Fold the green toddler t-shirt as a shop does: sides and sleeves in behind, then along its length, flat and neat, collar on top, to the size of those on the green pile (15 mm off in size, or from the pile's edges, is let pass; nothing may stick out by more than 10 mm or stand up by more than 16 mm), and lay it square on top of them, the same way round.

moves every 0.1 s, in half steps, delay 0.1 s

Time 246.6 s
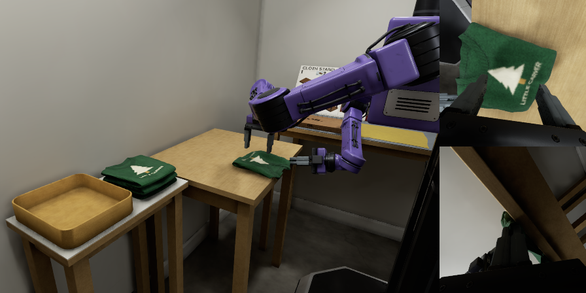C520 R575603498412520543495586450004e651553543 L540589491500600500413499549080e536533407

L526444480
L529450479
L528454481
L524464483
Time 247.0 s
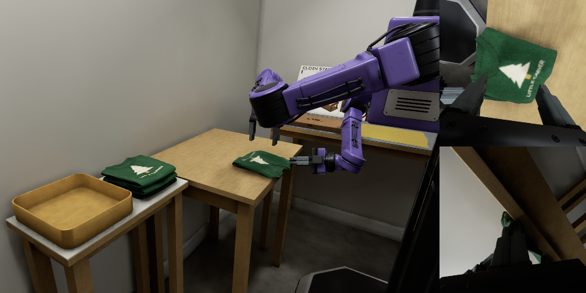C520 R575603498412520543495586450004e651553543 L544580488499600500413499549080e533529405

L518474487
L512484490
L507492495
hold
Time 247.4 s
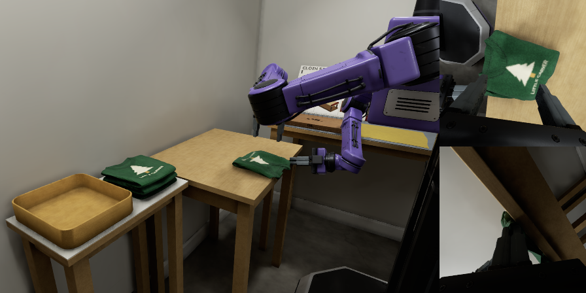C520 R575603498412520543495586450004e651553543 L547576486499600500413499549080e532527404

hold
hold
L500500500
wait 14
L496506503
L492512507
L487522511
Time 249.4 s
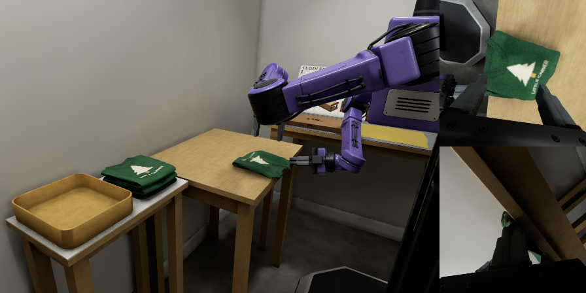C520 R575603498412520543495586450004e651553543 L547576486500600500413500549080e532527404

L485530517
L480540521
L479548523500500500500
L477554522
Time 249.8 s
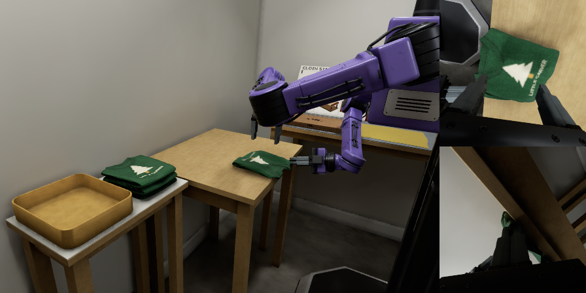C520 R575603498412520543495586450004e651553543 L545580488500600500413500549080e533529405

L478556520
L480558517
L484558514
L487560511
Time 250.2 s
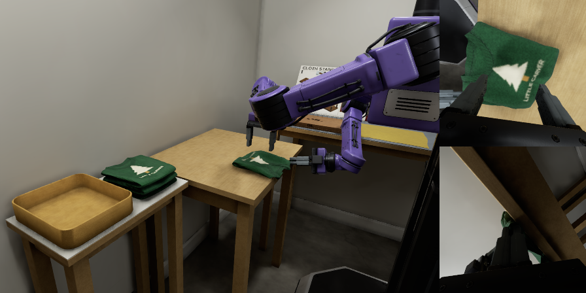C520 R575603498412520543495586450004e651553543 L542589491500600500413500549080e535532408

L487558511
L491556509
L495550506
L495542504
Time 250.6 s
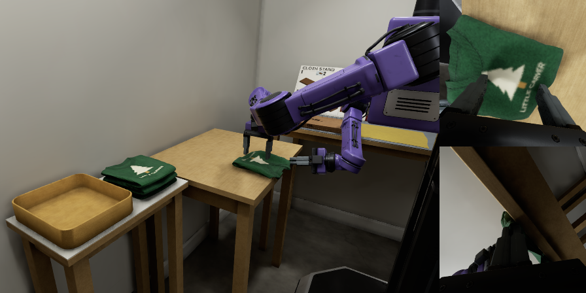C520 R575603498412520543495586450004e651553543 L540598493500600500413500549080e538536410

L496532503
hold
L500510500
L500504500
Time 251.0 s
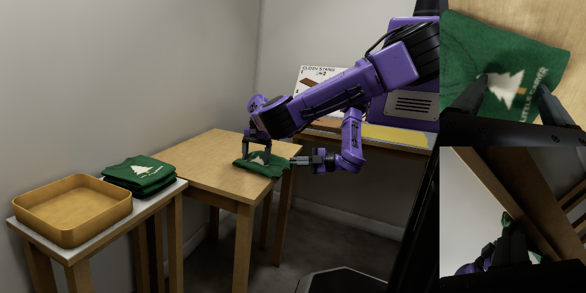C520 R575603498412520543495586450004e651553543 L539604494500600500413500549080e540538411

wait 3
R502500501501500498500 L501502498
R504502500499498497500 L504502497500498500500
R506504501 L506502497500496500500
R509508500498498495500 L510502494500494500500
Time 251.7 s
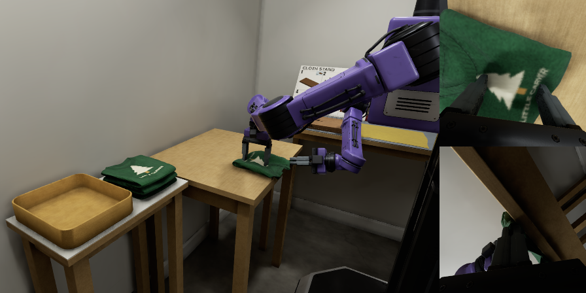C520 R575603498412521543496586450004e651553544 L539604494500600500413500549080e540538411

R512510499498496495500 L513502493500494500500
R513510500497496494500 L515502492500494500500
R513510500497496494500 L518502491500492500500
R513512500497496492500 L518502491500492500500
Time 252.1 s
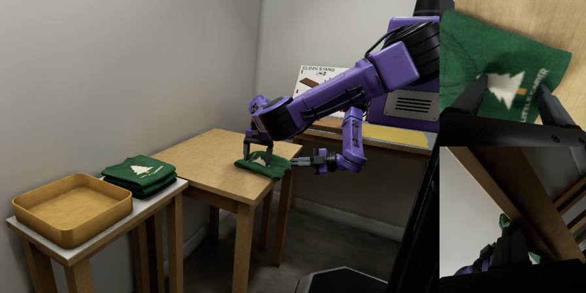C520 R577604498412523541499586449005e652552545 L541604493500600500412500547080e540539410

R513512500497496492500 L516502490500492500500
R512510499497496494500 L514502491500494500500
R512508499 L511502492500494500500
R509506500497498496500 L510502494
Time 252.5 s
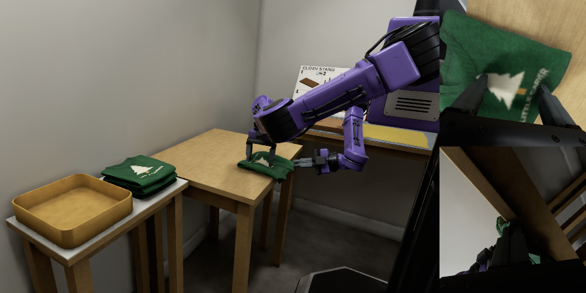C520 R579606498412527539503585447005e652551546 L543604492500600500410500543080e540539408

R504504500499498497500
hold
hold
hold
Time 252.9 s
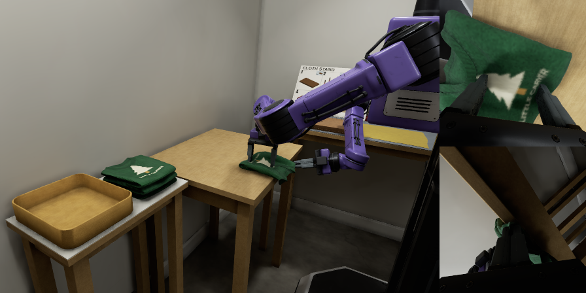C520 R580606498412529538505584447005e653550546 L545604491500600500409500542080e540540408

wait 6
R503502499500500500522
R503502499499500497500
R503504499
R502502501499500497500
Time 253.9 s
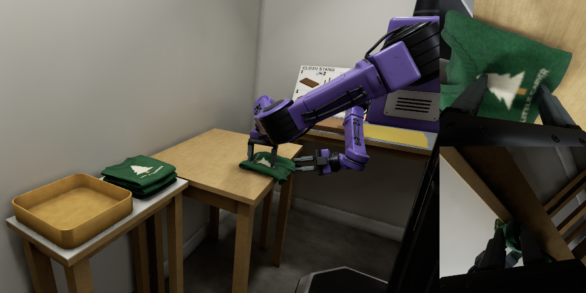C520 R580607498412530538505584446027e653550546 L545604491500600500409500542080e540540408

hold
hold
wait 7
R506500501498500499500e512498504
R514498503496500498500
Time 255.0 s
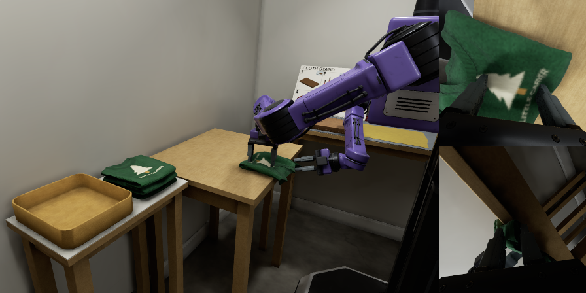C520 R580607498413530538506584446027e653550547 L545604491500600500409500542080e540540408

R528498508493500496500
R537496510491498495500
R542496510487498495500
R537494508482500495500
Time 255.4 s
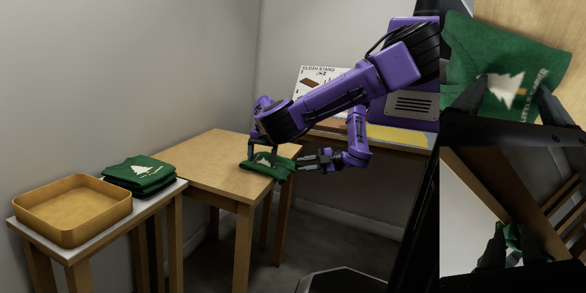C520 R585607499413533536508582443027e656548548 L545604491500600500409500542080e540540408

R528494503475504501500
R516494499468508506500
R511494497462512508500
R507494495459514510500
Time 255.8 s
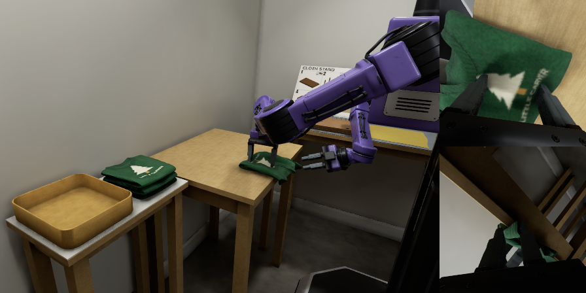C520 R589606500413538533506573432027e659545551 L545604491500600500409500542080e540540408

R505494494459514510500
R505496496461514511500e510496503
R505494496461514511500 Le504508497
R505496496459514510500
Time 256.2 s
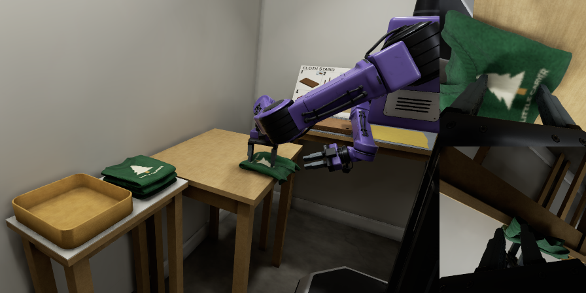C520 R590605499413539531496557418027e660544552 L545604491500600500409500542080e540540408

R505494496458514512500
R503494495458514512500
R502496496458514512500
R502496496459514510500
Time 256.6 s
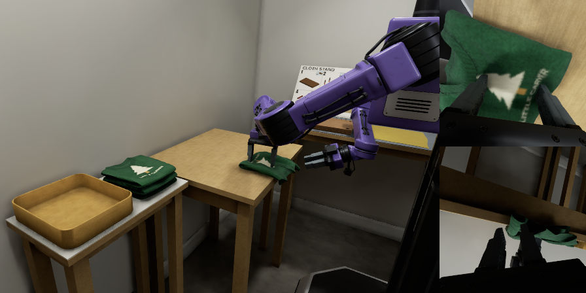C520 R590604498413540529486536408027e661543553 L545604491500600500409500542080e541541408

R502496496461514511500
R502496496461514511500
R501496498460514513500
R501496498458514512500
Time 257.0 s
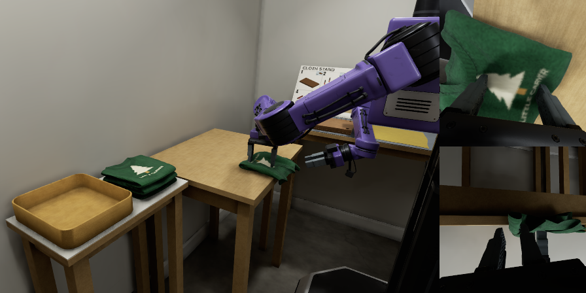C520 R591603498413541526477514404027e662542554 L545604491500600500409500542080e541541408

R499496497458514512500e510494503
R499498497459512510500
R499498497459512510500
R499498497459512510500
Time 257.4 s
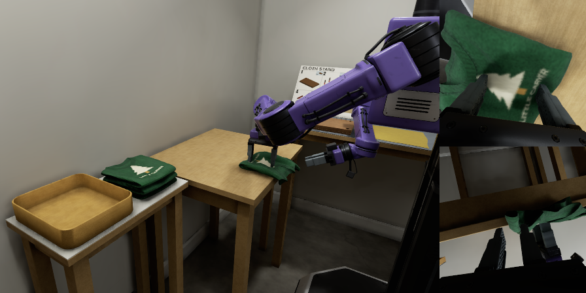C520 R591603497412540524470490405027e663541554 L545604491500600500409500542080e541541408

R499498497459514510500
R499498497458514508500
R497498496458514508500
R497498496458512508500
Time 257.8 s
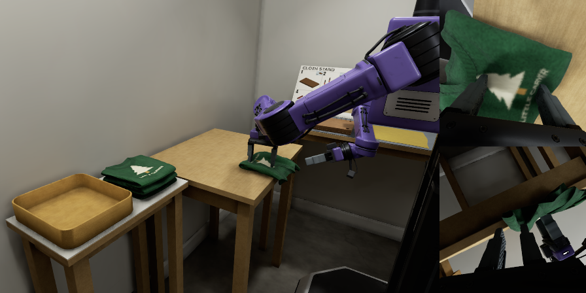C520 R590603497411541521465468412027e663540555 L545604491500600500409500542080e541541408

R498498495458512508500
R498498495457512509500
R496498495457514509500
R496498495460514508500e506498501
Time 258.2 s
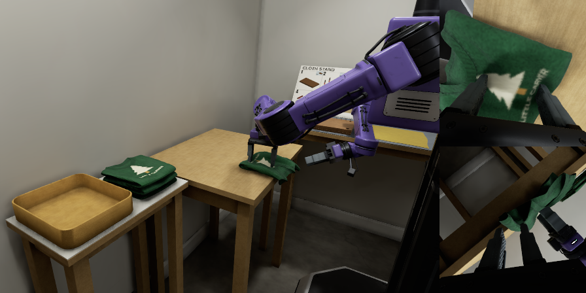C520 R590602496410541518461447425027e663539556 L545604491500600500409500542080e541541408

R496498495460514508500
R497498494458512508500
R497498494457512509500
R495498493457512509500
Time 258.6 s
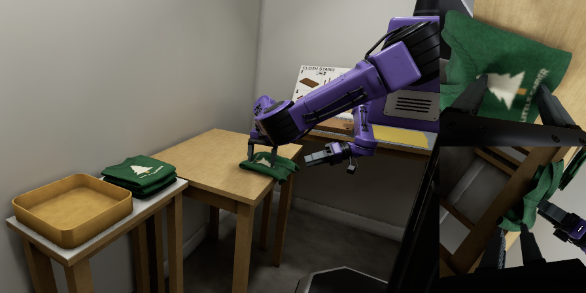C520 R589602495410540515459429442027e663539556 L545604491500600500409500542080e541540408

R494498495458514508500
R493498492458514508500
R493498492458512508500
R493498492459512510500
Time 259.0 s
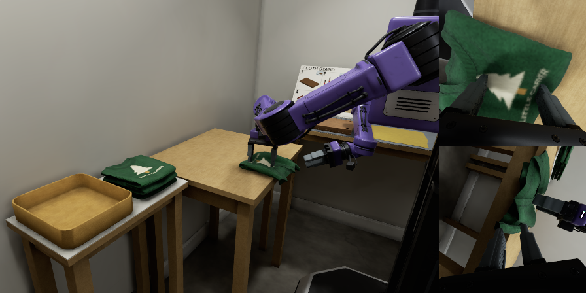C520 R588602494409538513460416463027e663539556 L545604491500600500409500542080e541540408

R492498494459512510500
R494498495460514508500e502506496
R494498495461512507500
R494500495465510507500
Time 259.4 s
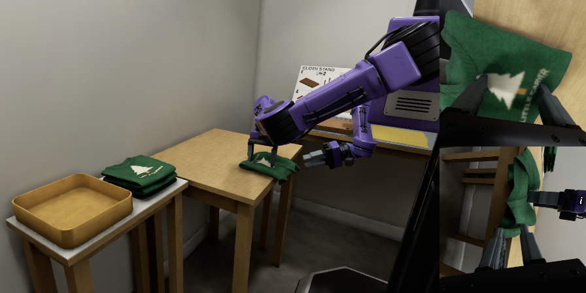C520 R587601493407536511463408485027e662539556 L545604491500600500409500542080e541540408

R496500495472508506500
R496500495479506505500
R497500496487504503500
R499500497493502501500
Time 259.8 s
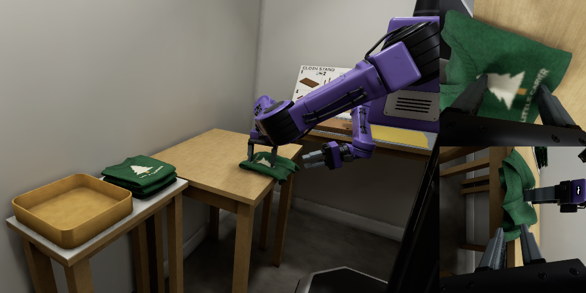C520 R587601493407534510466406501027e662540555 L545604491500600500409500542080e541540408

hold
hold
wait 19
R498502499504500502505
R495506497506498501500
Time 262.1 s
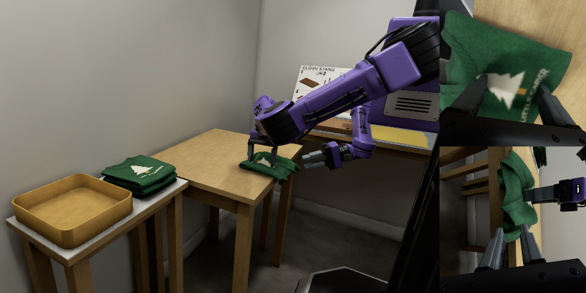C520 R587601492407534509466406503027e662540555 L545604491500600500409500542080e541540408

R491512495512496502500
R488514494519494503500
R483516494522492505500
R480514494527492505500
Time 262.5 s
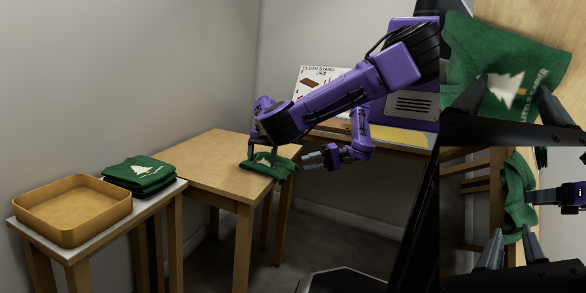C520 R585603492406533510467406497032e661541554 L545604491500600500409500542080e541540408

R477512497525492504500
R477506497519494503500
R473500500514496503500
R471496503
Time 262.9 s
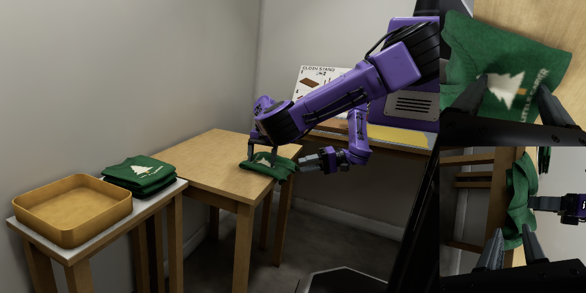C520 R582605491405530510469406484032e658544553 L545604491500600500409500542080e541540408

R470494505505498503500
R470494507504498502500
R471492508e493498501
R471492508
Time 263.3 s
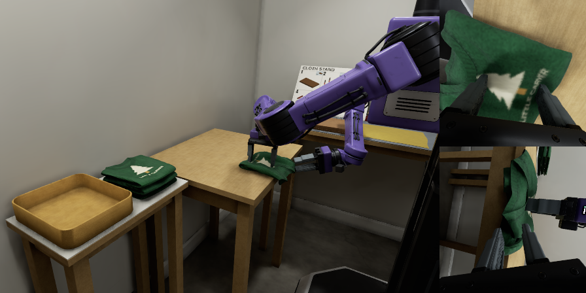C520 R578604492404528510471407480032e656544552 L545604491500600500409500542080e541540408

R476490508
R478490509
R483490507
R487494504
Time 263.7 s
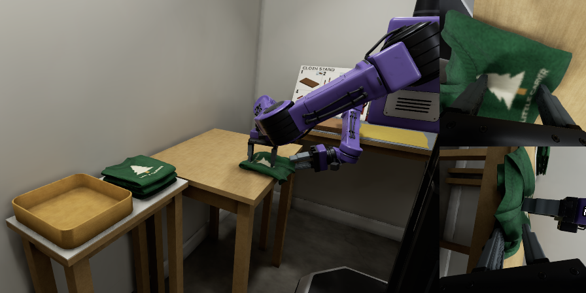C520 R574603493404528510471407479032e655543553 L545604491500600500409500542080e541541408

R492496503
hold
hold
hold
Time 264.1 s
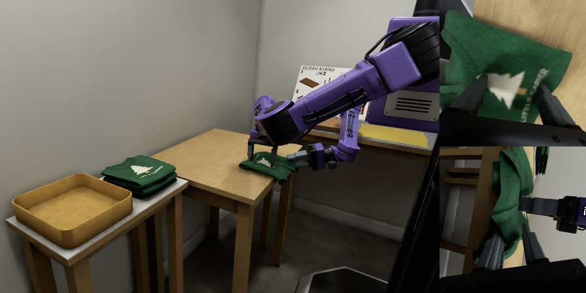C520 R572602494404528510471407479032e654542553 L545604491500600500409500542080e541541408

hold
hold
hold
hold
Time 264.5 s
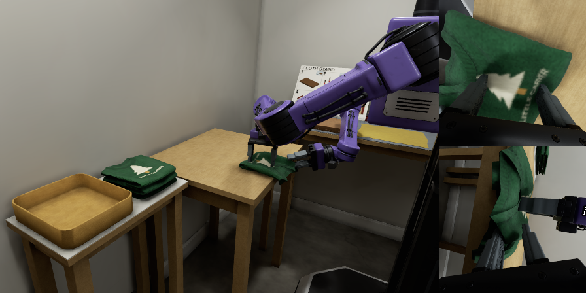C520 R572602494404528510471407479032e654542553 L545604491500600500409500542080e541541408

hold
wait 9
R502502501502500501503
R503506499501500503500
R503508499500500504500
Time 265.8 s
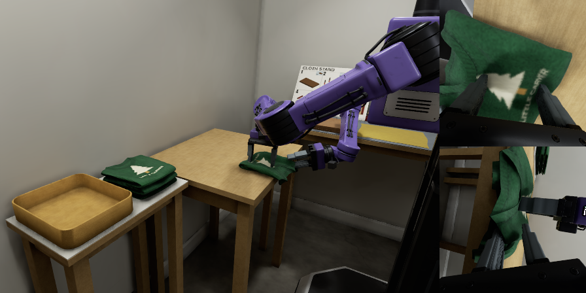C520 R572602494404528510471407479032e654542553 L545604491500600500409500542080e541541408

R504508497500500504500
R504510500500500504500
R504510500
R503506499501500503500
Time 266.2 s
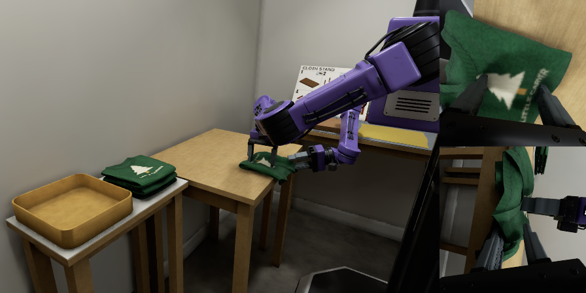C520 R572603494404526510473406479035e654543553 L545604491500600500409500542080e541541408

hold
hold
hold
R495500502
R492500503
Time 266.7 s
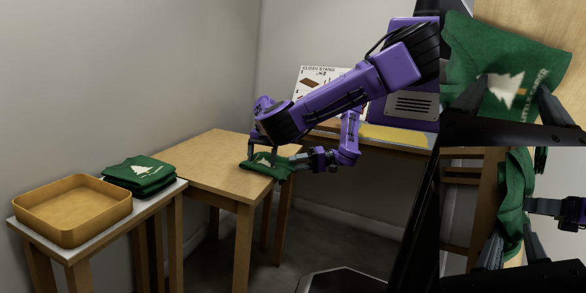C520 R573604494404524510474406478035e654544552 L545604491500600500409500542080e541541408

hold
hold
hold
hold
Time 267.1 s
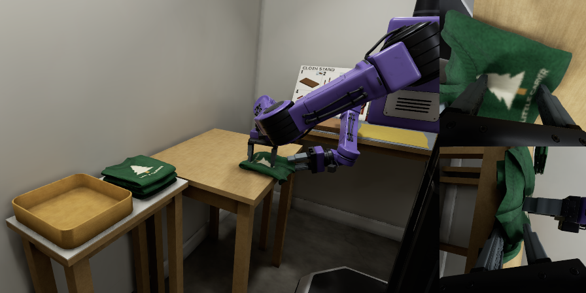C520 R572604494404524510474406478035e653544552 L545604491500600500409500542080e541541408

hold
R500494500497500501496
R500490500496500500500
R501488498493502501496
R503490499493502501500
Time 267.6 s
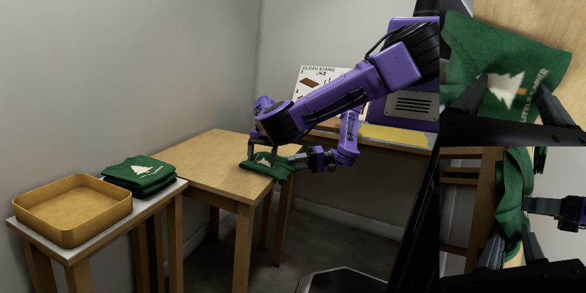C520 R572603494403524510474406479031e653544552 L545604491500600500409500542080e541541408

R504492497493502501496
R504492497493502501500
R504494497493502501496
R503494499493502501500
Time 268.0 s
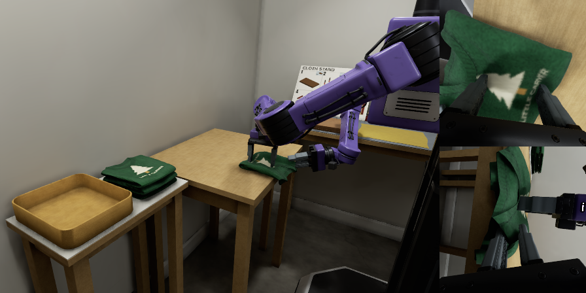C520 R572602494403524510474405483022e654543553 L545604491500600500409500542080e541541408

R503496499493502501496
R503498499493502501500
R503498499496502500496
hold
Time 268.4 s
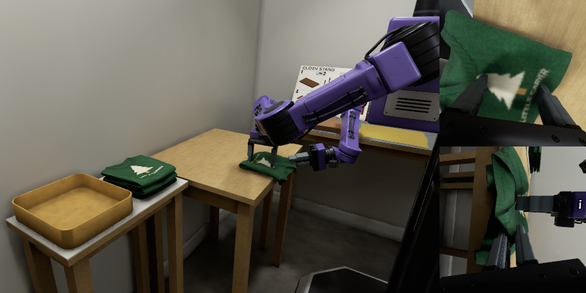C520 R573601493403524510475404487014e654543553 L545604491500600500409500542080e541541408

R501500498500500500497
hold
R500500500500500500497
hold
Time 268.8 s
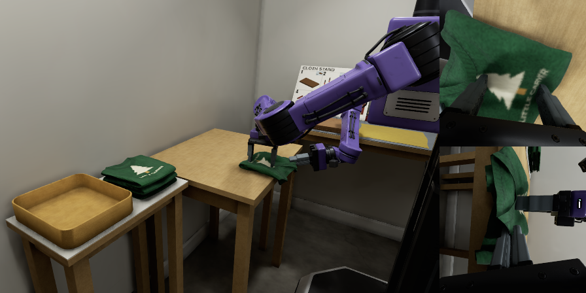C520 R573601493403524510475404488006e654543553 L545604491500600500409500542080e541541408

hold
hold
L501488498500502500490
R500500500500500500506 L502474496500506500490
L500454496500510500490
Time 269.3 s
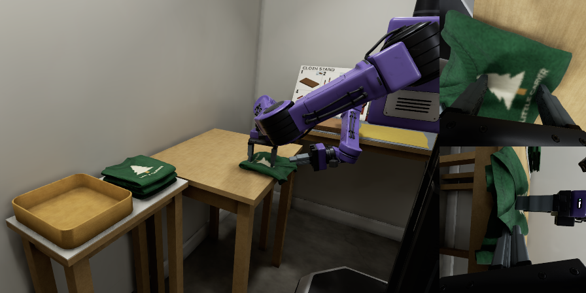C520 R573601493404524510475404488004e654543553 L545604491500600500409500542070e541540408

L501442494499516502490
L502446492500524504490
L504458488500532509480
L503470486501538512500
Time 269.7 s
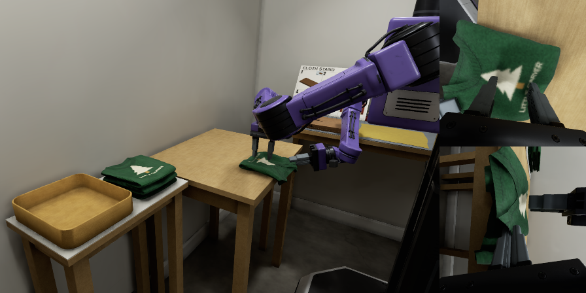C520 R573601493404524510475404488004e654543553 L545596490499600500413500549050e538537407

L504476484500542513500
L502480483499542515500
L503482481499544515500
L504484479500544518500
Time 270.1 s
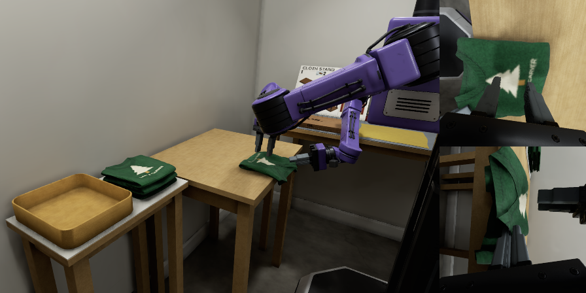C520 R573601493404524510475404488004e654543553 L545592488493600501425494566040e535532405

L503486477501544516500
L503486477501544516500
L504488475499542515500
L506488476499542515500
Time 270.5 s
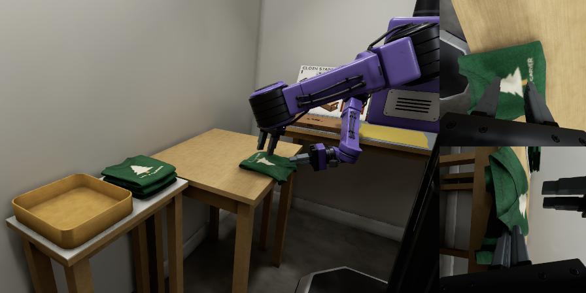C520 R573601493404524510475404488004e654543553 L546589484484599504444487582040e532529402

L506490476499542515500
L506492476501544516500
L507492474501544516500
L508494472500544518500
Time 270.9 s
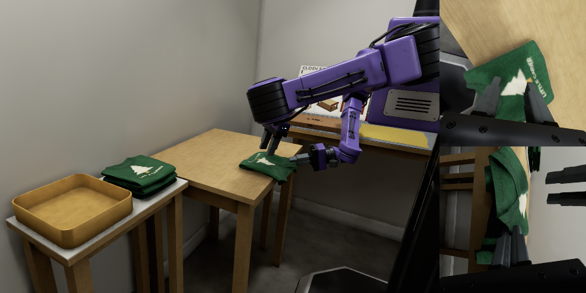C520 R573601493404524510475404488004e654543553 L546588481477597509466484592040e530525398

L507492474500542518500
L509494473499542515500
L508494475499542515500
L510496476499544515500
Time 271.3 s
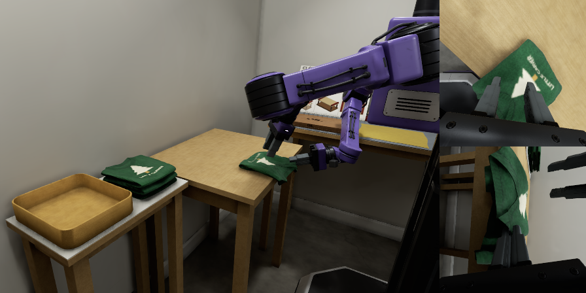C520 R573601493404524510475404488004e654543553 L547586477471594515490481598040e528522393

L510498476501544516500
L510498476500542518500e498490470
L509498478499542520500
L509500478495538522500
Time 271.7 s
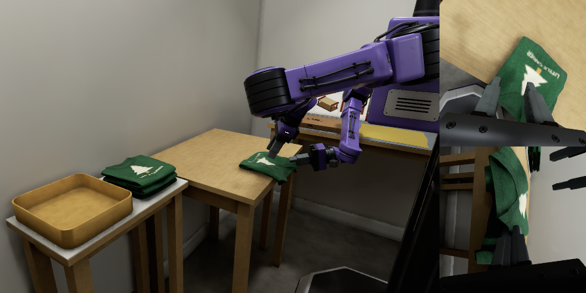C520 R573601493404524510475404488004e654543553 L549586473467592523515481597040e527520388

L509500478493536526500
L510502476492534528500
L511504474492534529500
L511506474493534530500
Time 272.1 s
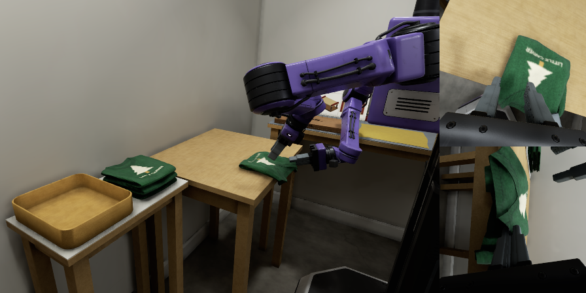C520 R573601493404524510475404488004e654543553 L550586469460588528537487592040e527517386

L514508473493536530500
L514510473492534529500
L514512473492534529500
L516514474491534531500
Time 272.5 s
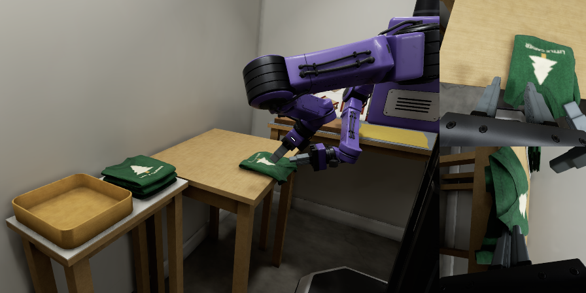C520 R573601493404524510475404488004e654543553 L552587465452581533555498584040e526515388

L516516474491534531500
L516516474492534532500
L516516474493534530500
L515518476492534529500
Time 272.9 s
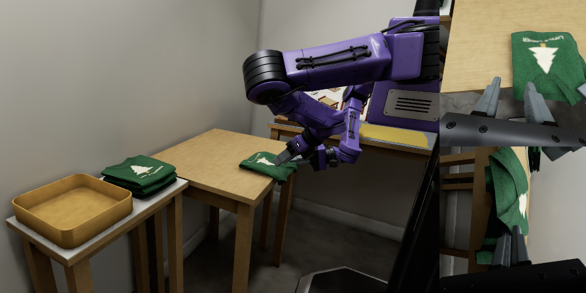C520 R573601493404524510475404488004e654543553 L554589461446574539568512572040e526513391

L515518476492534529500
L515518479492534529500
L516518481492534529500
L515516483492534529500
